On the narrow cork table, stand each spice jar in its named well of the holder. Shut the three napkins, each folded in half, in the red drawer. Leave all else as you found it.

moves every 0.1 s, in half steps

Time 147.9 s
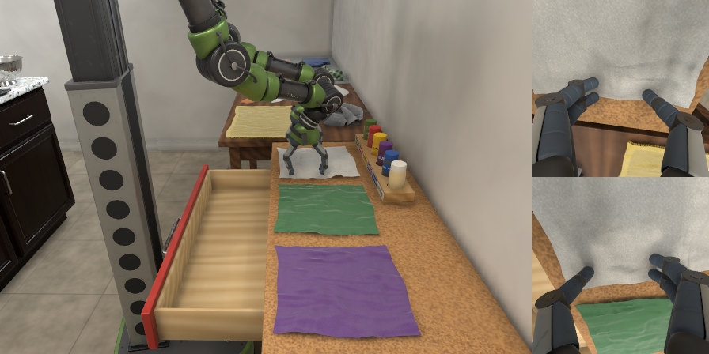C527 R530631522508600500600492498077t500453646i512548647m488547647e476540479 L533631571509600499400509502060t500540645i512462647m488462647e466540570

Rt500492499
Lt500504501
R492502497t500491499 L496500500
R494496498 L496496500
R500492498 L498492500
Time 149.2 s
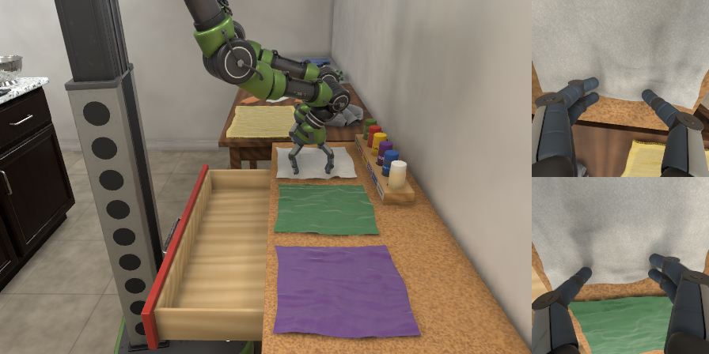C527 R535630521507600500600493498080t500450645i512548647m488547647e480539480 L536630570507600500400507502060t500539645i512462647m488462647e470538570

hold
R508500499t500504500i500497500m500497500 L504500496500500502500t500503500i500497500m500496500
R518500495500500502500t500506500i500496500m500495500 L513500493500500504500t500504500i500496500
R527498494i500495500 L519500491500500506500m500496500
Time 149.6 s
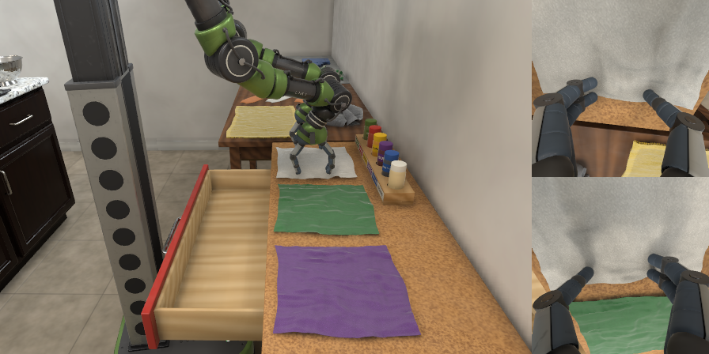C527 R536630521507600500600493498073t500454645i512545647m488544647e481538480 L537630570506600500400506502065t500542645i512460647m488460647e472537570

R529498494500500504500t500503500i500499500m500498500 L517500491499500508500
R525500494500500506500t500509500i500493500m500493500 L510502495501500508500
R520502496501500508500t500504500i500498500m500498500 L504506496501500508500
R512508497501500508500t500499500m500499500 L500508498
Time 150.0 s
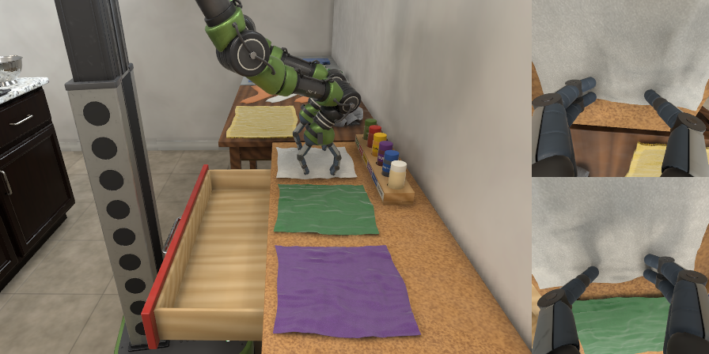C527 R541630520503600500600497498063t500461645i512541647m488540647e487535482 L539630569502600500400502502067t500543645i512459647m488458646e479534570

R506510498t500496500m500502500 L498510500
R500512498500500504500 L498508500
R498510498 L498506500
hold
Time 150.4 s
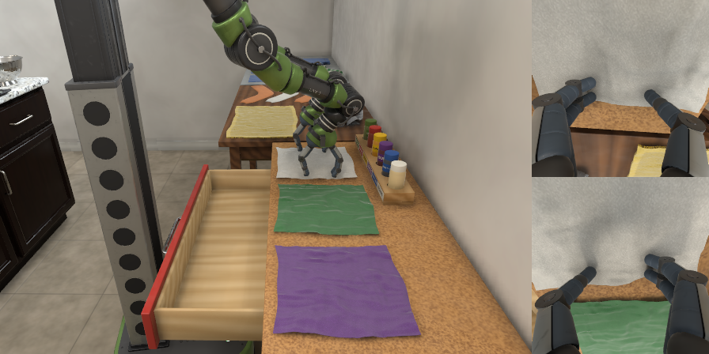C527 R541632520501600500600499498067t500457645i512541647m488541647e492532484 L539632569501600500400501502067t500543645i512459647m488458646e481532569

Ri500501500
hold
L498502500
Rt500500501m500501500 Lt500501501
hold
Ri500502500
